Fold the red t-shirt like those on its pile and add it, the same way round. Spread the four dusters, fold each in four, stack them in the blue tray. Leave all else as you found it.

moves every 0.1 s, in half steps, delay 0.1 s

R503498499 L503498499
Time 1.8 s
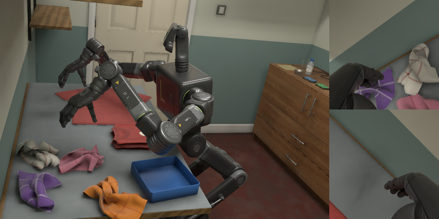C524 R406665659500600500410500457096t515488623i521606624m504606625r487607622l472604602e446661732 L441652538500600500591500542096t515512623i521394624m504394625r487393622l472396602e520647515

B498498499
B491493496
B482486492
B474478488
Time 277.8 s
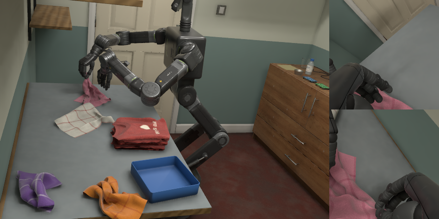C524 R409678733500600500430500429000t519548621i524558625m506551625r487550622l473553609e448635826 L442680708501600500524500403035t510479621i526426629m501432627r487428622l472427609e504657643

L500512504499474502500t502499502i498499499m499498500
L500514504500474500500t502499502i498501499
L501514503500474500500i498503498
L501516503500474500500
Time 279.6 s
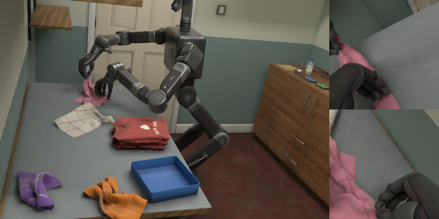C524 R409678733500600500430500429000t519548621i524558625m506551625r487550622l473553609e448635826 L441695709500600500564500423035t515478624i521429626m502428626r487428622l472426609e514666643

L502504501m502500499
L502506501
L502506501t501499500
L502506501
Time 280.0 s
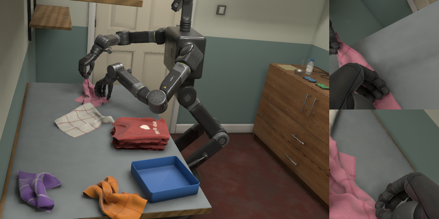C524 R409678733500600500430500429000t519548621i524558625m506551625r487550622l473553609e448635826 L441695709500600500564501423035t514478624i521429626m504429625r487428622l472426609e514666643

L502508501
hold
Ri496481492 L503506499
hold
Lt502498500m499500500
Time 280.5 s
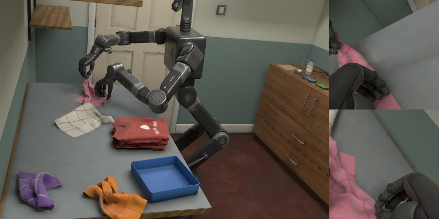C524 R409678733500600500430500429000t519548621i526558625m506551625r487550622l473552609e448635826 L441696709500600500563501423035t515478624i521429626m504429625r487428622l472426609e514666643

Rt501528483l500499500
Rr500499500 Lm499500501
hold
Rm499489494 Lt501495500i500506500m500505500r500505500l500506500
hold
Li500506500m500505500r500505500
Rt501527483 L502498501500500500500t501494500i500507499m500505500r500505500l501505500
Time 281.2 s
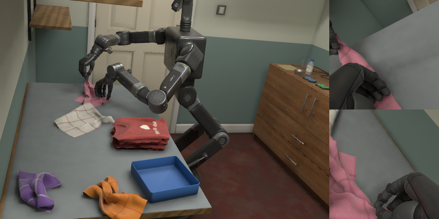C524 R409678733500600500430500429000t519550620i526559625m503547623r487550622l473552609e448635826 L441695709499600501563501423030t514477625i521432626m504433625r487433622l472432609e514666643

Ri494480491 Li500508499m500505500r500505500l500505500
Rl500499500 Lt501495500m500505500r500505500l500505500
Lt500494500i500505500m500505500r500505500l500504500
Ri496477491 Li500504500m500505500r500505500l500505500
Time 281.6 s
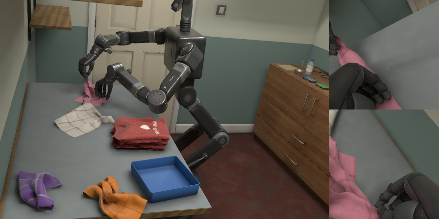C524 R409678733500600500430500429000t518552620i523561626m503546623r487550622l473551609e448635826 L441695709500600500563501423018t514472625i521440625m504439625r487439622l472437609e514666643

Rt502524485 Lt501494500i500504500m500505500r500506500l500505500
Ri499477490 Lt501493500i500505500m500506500r500506500l500505500
Lt501493500i500505500m500506500r500506500l500505500
Ri504475490 Lt501492500i500506500m500506500r500506500l500505500
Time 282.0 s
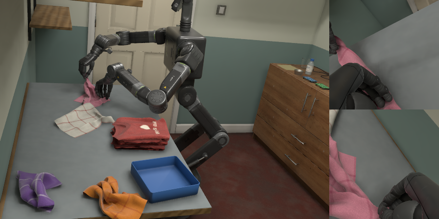C524 R409678733500600500430500429000t518553619i516562626m503546623r487550622l473551609e448635826 L441695709500600501563501423009t514467625i521443626m504444626r487445622l472443609e514666643

Lt500491499i500507499m501506499r500506500l501505500
Lt500490499i500508499m501506500r500505500l501505500
Rr500499500 Lt500492498i500505499m500503499l501504500
Rm501494497 Lt501484495i499509497m500505497l500503500
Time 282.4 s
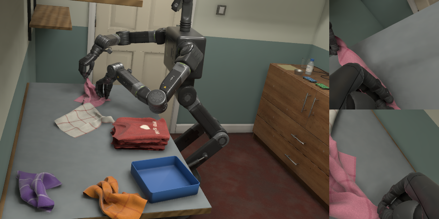C524 R409678733500600500430500429000t519553620i518562626m504545622r487549622l473551609e448635826 L441695710499600501563501423002t516464626i522445627m504448627r487452622l473450609e514666643

Lt501476491i498514495m501508496
Lt502473489i498516494m501508496
hold
hold
hold
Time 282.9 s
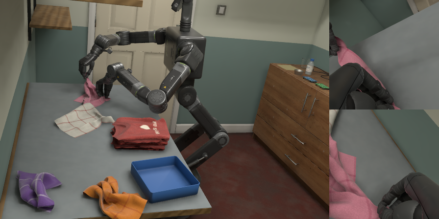C524 R409678733500600500430500429000t519553620i518562626m503544622r487549622l473551609e448635826 L441695710499600501563501423000t516461625i521446627m504450626r487453622l472451609e514666643

hold
R503490495500496500500t501519488i502477491m501497498 L502488497498498499500
R505480491500492500500t500516491i502479492m501498499 L502472497498496499500
R506472485500490500500t500514492i502481493 L502458497500494500500
R506470482500488500500t499512494m501499500 L504452498500494500500
R506468478500486500500i501482494 L503448495499494502500
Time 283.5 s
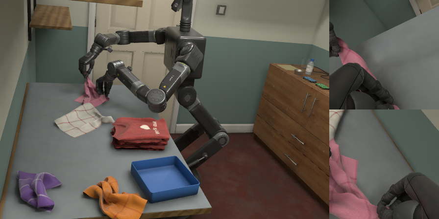C524 R409674731500600500434500425000t520553620i520562626m504544622r487549622l473551609e447633824 L441689709500600501566500425000t516461625i521446627m504450626r487453622l472451609e512664642

R505466475500486500500t498511495i500483494 L503444495499492502500
R507464472499486502500t497510495 L504444493500488500500
R506460466497486501500t497510495 L507446492502484501500
R503460460496486502500l500499500 L510446487502482501500
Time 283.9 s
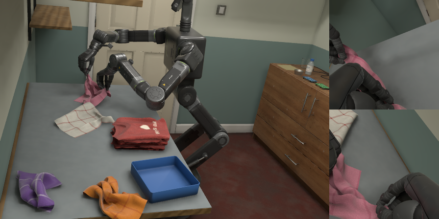C524 R410667725499600500442499419000t521552620i522563627m504545623r487549622l473551609e446630819 L441679708499600500571501429000t516461625i521446627m504450626r487453622l472451609e510660641

R501460454494484503500t497509495i499483494m500499499 L512446484501480503500
R500458449494484503500 L514446480502478504500
R499456446494484503500 L516446477502478504500
R500456444495484504500t497509496 L517448475502478504500
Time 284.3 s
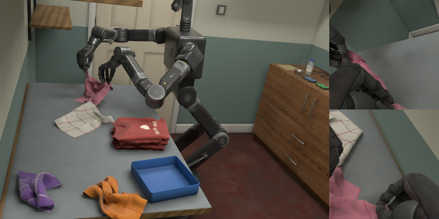C524 R410659715498600496451496413000t521552620i522562627m504544623r487549622l472550609e444627811 L443668704497600502580503440000t516460625i521446627m504450626r487453622l472451609e511657638

R504458446495484504500 L517448475502478504500
R508458447494484503500e498480452 L519452476501478503500
R513458450494484503500e499478458 L518454478501478503500
R518460455494484503500 L517458482501478503500
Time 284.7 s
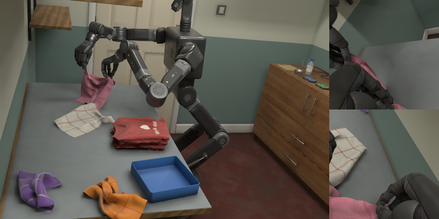C524 R410651704497600492462491408000t520552620i522562627m504544623r487549622l472550609e444623801 L447658699494600502588506454000t516460625i521446627m504450626r487453622l472451609e512653634

R520464458494484503500 L521462484501478503500
R521464461494486503500 L523464488501478503500
R522466462493486500500i498484495 L526466492501480503500
R522470467493486500500 L526470495501482503500
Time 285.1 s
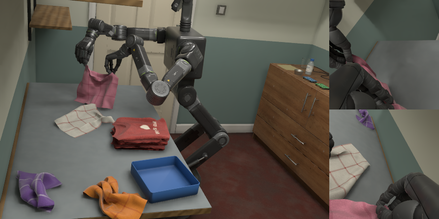C524 R414644694496599488472487405000t520552620i522562627m504544623r487549622l472550609e444621794 L450651695492600503594509468000t516460625i521446627m504450626r487453622l472451609e512650632

R520472470495488501500 L526474495501482503500
R519474472496490502500r500499500 L523478497500484500500
R517476475495490501500 L520482498500486500500
R511486486 L513488501
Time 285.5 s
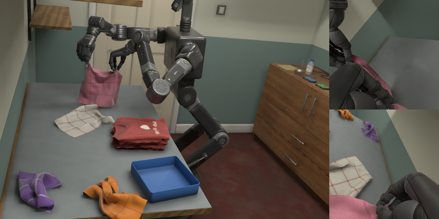C524 R417640688496599485479484403000t520552620i521563627m504544623r487548622l472550609e445619790 L455647694490599502597510479000t516460625i521446627m504450626r487453622l472451609e512648632

hold
hold
hold
hold
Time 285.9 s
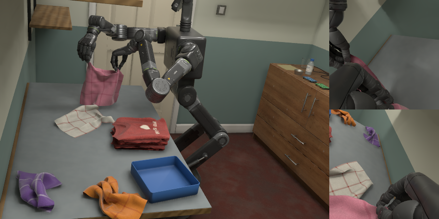C524 R418638686497598483482482403000t520552620i521563627m504544623r487548622l472550609e445619788 L456646693490599502598510482000t516460625i521446627m504450626r487453622l472451609e512647631

hold
R501498505 L502496504
hold
hold
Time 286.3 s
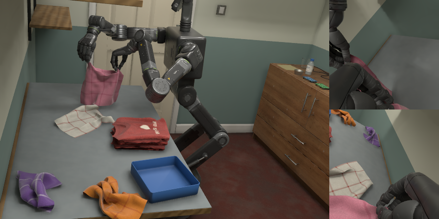C524 R418638686497598483482482403000t520552620i521563627m504544623r487548622l472550609e445619788 L456645693490599502598510482000t516460625i521446627m504450626r487453622l472451609e512647632

hold
hold
hold
hold
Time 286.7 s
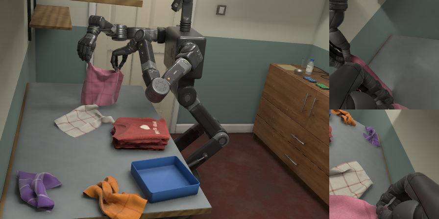C524 R418638686497598483482482403000t520552620i521563627m504544623r487548622l472550609e445619789 L456645694490599502598510482000t516460625i521446627m504450626r487453622l472451609e511647632

hold
hold
hold
hold
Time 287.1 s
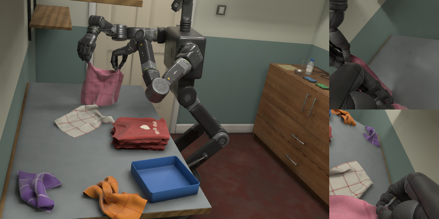C524 R418638686497598483482482403000t520552620i521563627m504544623r487548622l472550609e445619788 L456645694490599502598510482000t516460625i521446627m504450626r487453622l472451609e512647632

hold
hold
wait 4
R500490481 L500494481
R497484459 L497490459
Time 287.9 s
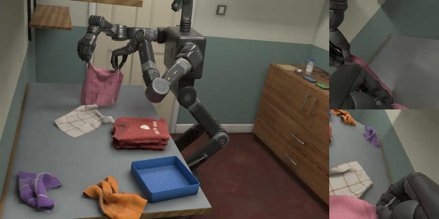C524 R418638685497598483482482403000t520552620i521562627m504544623r487548622l472550609e445619787 L456645693490599502598510482000t516460625i521446627m504450626r487453622l472451609e513647631

R496482444 L496490444
R495486446502500501500e521466438 L497492447
R494488455e521460449 L495494453
R492490463e522464455 L495492462499500502500
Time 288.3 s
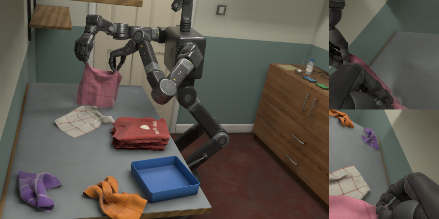C524 R416635674497599484482484403000t520552620i521563627m504544623r487548622l472550609e449612775 L455644681490599502598510482000t516460625i521446627m504450626r487453622l472451609e521645626

R493492473e519474460 L494494471
R495496481e516484470 L497500482
R496510495e505494491 L496512495
R495528509e495504509 L497526510
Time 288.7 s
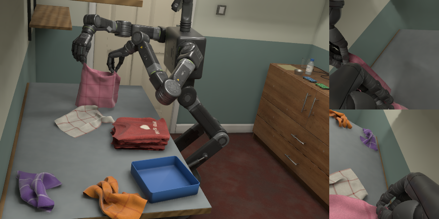C524 R415636669497599484482483403000t520552620i521563627m504544623r487548622l472550609e452609769 L453644677489599502598511482000t516460625i521446627m504450626r487453622l472451609e524645624

R492542521e487506525 L495540520
R491552527e484512530 L491546527500498500500
R491554532503502499500 L492548530
R492552533 L491544532500498500500
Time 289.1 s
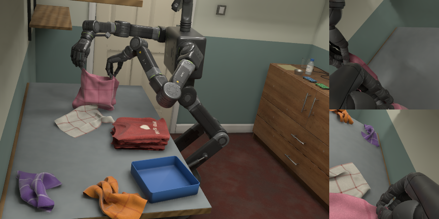C524 R413646674497599484482484403000t520552620i521563627m504544623r487548622l472550609e449611775 L452654681490599502598510483000t516460625i521446627m504450626r487453622l472451609e525650627

R490550536503502499500 L491542534499498497500
R491550539503502499500 L492540537
R489548542504502498500 L492540542499498497500
R490548545505502499500 L491540543
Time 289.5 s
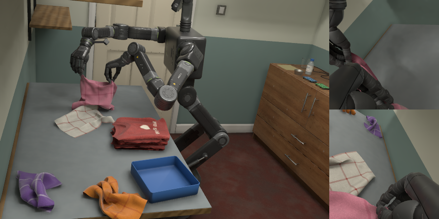C524 R411656681497599487480486403000t520552620i521563627m504544623r487548622l472550609e446617782 L450663688492600502598509484000t516460625i521446627m504450626r487453622l472451609e521656631

R490548548 L492538544498496499500
R489548549504502500500 L491538546
R488544551 L492534549499498497500
R488542551504502498500 L491532550
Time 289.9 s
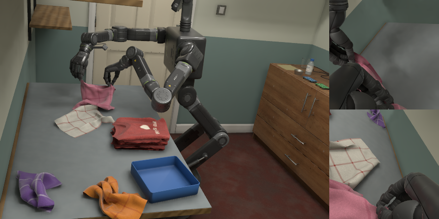C524 R408665689497599489479489403000t520552620i521563627m504544623r487548622l472550609e445621788 L448670696492600501599508485000t516460625i521446627m504450626r487453622l472451609e518660635

R489540554504502498500 L491530550501498498500
R489540554505502499500i499483494 L490528552500498500500
R490536552504502500500 L490524552498496499500
R489532549503502499500 L490522552
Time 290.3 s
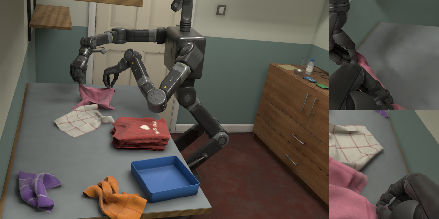C524 R406675701498600493477492403000t520552620i521563627m504544623r487548622l472550609e444626798 L446677707494600501599506487000t516460625i521446627m504450626r487453622l472451609e511666645

R488530551503502499500 L488518551499498497500
R488528551503502499500 L489514549
R490524548504502500500 L490510548501498498500
R491520546505502499500e502502529 L489508547501496498500
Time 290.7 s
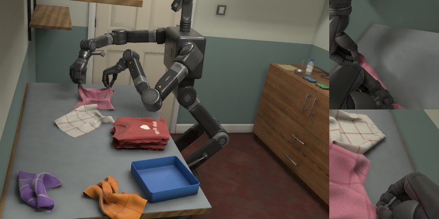C524 R404681710499600494476494403000t520552620i521562627m504544623r487548622l472550609e444629804 L444680716496600500599504488000t516460625i521446627m504450626r487453622l472451609e507669651

R492518544505502499500e501500526 L488506548
R491516543e502502529 L489504547499498497500
R492514542503502499500 L489506547499498497500
R492512542503504499500 L489502547
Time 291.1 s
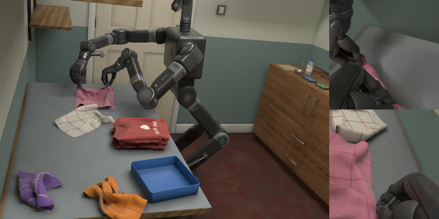C524 R402685719499600497475497403000t520552620i521563627m504544623r487548622l472550609e444629810 L441682725498600500599502490000t516460625i521446627m504450626r487453622l472451609e501670660

R494510538504504498500 L490502545500498500500
R492508537 L490500541499498497500e475492534
R494506534503502499500 L492500537499498497500e472482523
R494504529 L492498533e471474513
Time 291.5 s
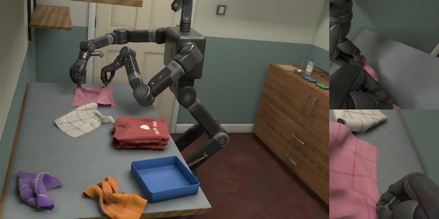C524 R400687727500600499472499404000t520552620i521563627m504544623r487548622l472550609e445630816 L439683734499600500600501491000t516456624i521448626m504450626r487453622l472451609e496670668

R499502518 L495500520e480482507
R501498505502500501500 L499498506
R503498499
hold
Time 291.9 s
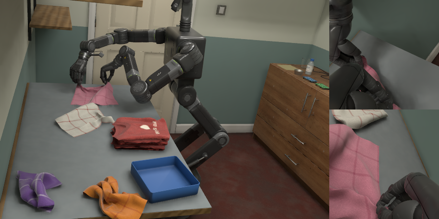C524 R399688730500600500472500404000t520552620i521563627m504544623r487548622l472550609e445630819 L438683738499600500600501492000t516456624i521448626m504450626r487453622l472451609e492667670

hold
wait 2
R502498497 L502498497
hold
hold
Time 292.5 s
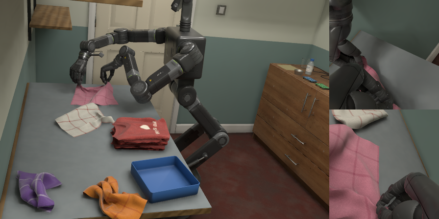C524 R399688730500600500472500404000t520552620i521563627m504544623r487548622l472550609e445630818 L438683738499600500600501492000t516456624i521448626m504450626r487453622l472451609e492667669

hold
R501496503 L504498500501498498500
R500496504500498500500 L503498502504498498500
R498498503 L505498503505500496500
R498498503500498500500 L505498503505502496500
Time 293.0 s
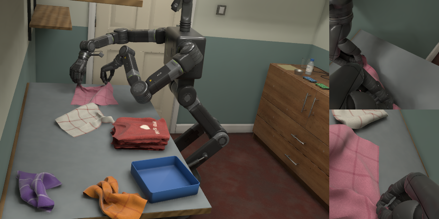C524 R399688730500600500472500404000t520552620i521563627m504544623r487548622l472550609e445630818 L438683738500600501600500493000t516456624i521448626m504450626r487453622l472451609e492667669

R498498503500498500500 L505498503505500496500e500496496
R497498505500498500500 L505500503505500499500e498492492
R499498506500498500500 L505500503506500497500e500494493
R499498506500498500500 L503500502506500497500
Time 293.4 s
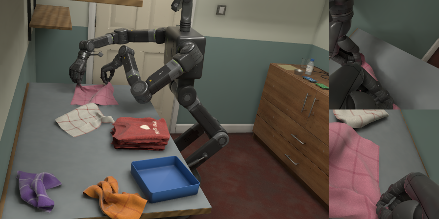C524 R398688731500600500474500403000t520552620i521563627m504544623r487548622l472550609e446631818 L439683739503600505600497492000t516456624i521448626m504450626r487452622l472451609e493666668

R497498505500498500500 L503498502508500495500
R498500503500496500500 L503500502508500495500
R499500502 L503500502508500495500
R499500502500498500500 L503500502506500497500
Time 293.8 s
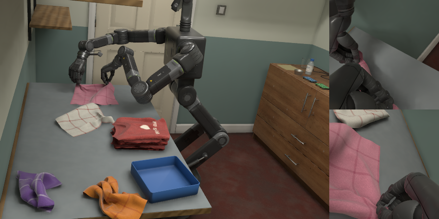C524 R397688732500600500476500403000t520552620i521563627m504544623r487548622l472550609e446631818 L439684739506599510600494492000t516456624i521448626m504450626r487452622l472451609e493667668

R498500503500498500500 L504500500506502497500
R498500503500496500500 L503502499508502495500
L503502499508500495500
R500500500500496500500 L503502499508500495500
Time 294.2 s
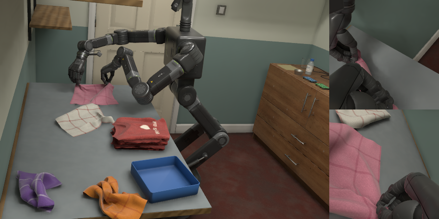C524 R396689733500600500478500402000t520552620i521562627m504545623r487548622l472550609e446632818 L439684740510598515599492491000t516456624i521448626m504450626r487452622l472451609e495668667

R499500502 L501502498508500495500
R499500502500496500500 L501504498509500493500
R500500500 L501504498509500493500
R499502497500496500500 L501502498508500495500
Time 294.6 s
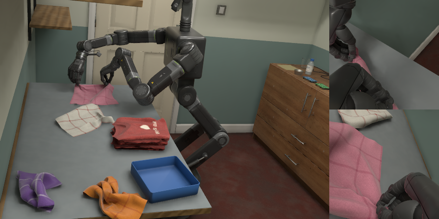C524 R396689733500600500480500402000t520552620i521562627m504545623r487548622l472550609e446633817 L439685740514597520599488490000t516456624i521448626m504450626r487452622l472451609e496669667

R499502497 L501504498506500497500t502480491
R499502497 L502506497505500496500
R500504496 L501510494
R501506494 L500514488
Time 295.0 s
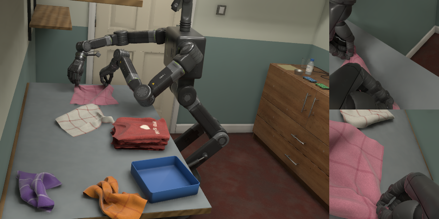C524 R395690733501600500482500402000t520552620i521562627m504545623r487548622l472550609e446633816 L439686739517596524598485490000t515456624i521448626m504450626r487452622l472451609e497670666

R501508494 L498518485
R501510494 L499518483
R504510493 L498516485
R504506493 L498512487
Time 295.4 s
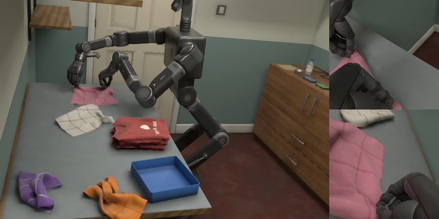C524 R395692732501600500481500402000t520552620i521562627m504545623r487548622l472550609e446635815 L439690737517596524598485490000t515456624i521448626m504450626r487453622l472451609e500671664

R502502497 L501508494499500502500
L503504499495502504500
R502500501 L503502502494502506500
L504500505494500506500
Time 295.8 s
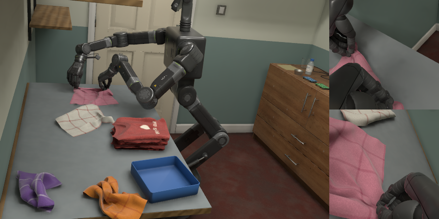C524 R395693731501600500482500402000t520552620i521562627m504545623r487548622l472550609e446635814 L438692735516596523598486489000t515456624i521448626m504450626r487453622l472451609e500672663

R501500503 L503500506495500504500
L505500508494500503500
R499498502 L505500508494500503500
R499498502 L506500510495502504500
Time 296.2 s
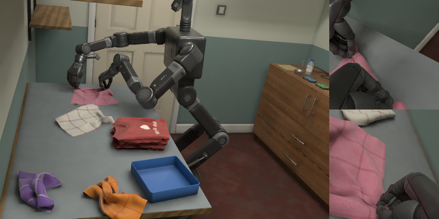C524 R395694731501600500482500402000t520552620i521562627m504545623r487548622l472550609e446635814 L438693736513597519599489490000t515456624i521448626m504450626r487453622l472451609e500672664

R501498503 L506500510495502504500
R501498503 L506498510495500504500
R500498504 L506498510495500504500
L506498510
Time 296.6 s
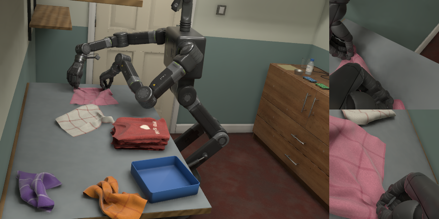C524 R395694732501600500482500402000t520552620i521562627m504545623r487548622l472550609e446635814 L439693738510598515599491489000t515456624i521448626m504450626r487453622l472451609e499672666

L505498508497500501500
L503498502
hold
hold
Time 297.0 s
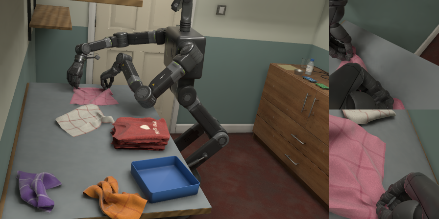C524 R395694732501600500482500402000t520552620i521562627m504545623r487548622l472550609e446635815 L440693740509599513599492490000t515456624i521448626m504450626r487453622l472451609e498672667

R500496500t497506497i499486495m500501501r500502500l499502500 L503498499499500502500t502483493i499510496m501505497r500498500l499498500
R499494502t496492501i499495497m500512502r499511501l498510501 L504498500t500498498i500499499m500494499r499489501l498492501
Rt495476504i500505499m500523503r499521500l499520501 L504496500496502502500t499516500i500487500m500483499r499480500l499481501
R500494500501498503500t495471504i500508499m500520502r500517500l501520500 L504496500496502502500t499522501i501483500m500486500r500479500l500480500
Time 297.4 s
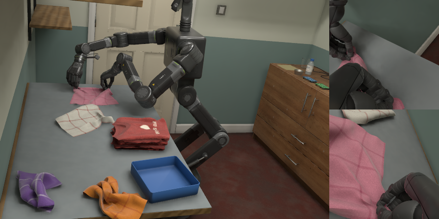C524 R394694732501600500482500402000t519551620i521563626m504550624r487554622l471555610e446635815 L440693739508599512599493489000t516455623i521446626m504446625r487446623l471446610e498672667

Rt496471503i500510499m500516500r501509499 Lt500522501i500482500m500484500r501486499
R502496501t499487501i500506500m500509500r501507500l501507499 L504496500498500503500t500512500i500491499m500492500r501493499l501492499
R502496501t500496500i500502500m500505500 L504496500496500502500t500504500i499497499l501496500
Rt500501500r500504500 L504496500496500502500r500499500
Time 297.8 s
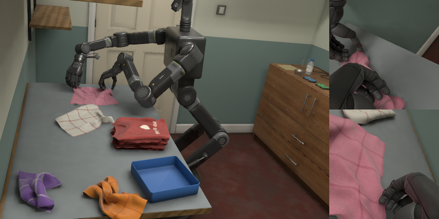C524 R394693733499600500482500402036t515521624i521572625m504571625r488570622l472574609e446635815 L440692739506599510599495489034t515478624i521429625m504429625r487428621l472427609e498672667

R500494500t500502500 L503496502496500502500
L504496500496500502500
R500494500 L504496500496502502500
R499494502 L504494500496502502500
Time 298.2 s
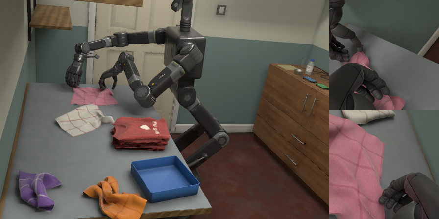C524 R394693733500600500482500402034t515522624i521572625m504572625r488572622l472574609e446635815 L441692740505600507599496489035t515478624i521429625m504428625r487428622l472426610e498671668

R498478503 L509480501495506504500
R498462503 L514464499494512506500
R498452503 L517454499491514507500
R497454505e495472504 L518452497491516507500
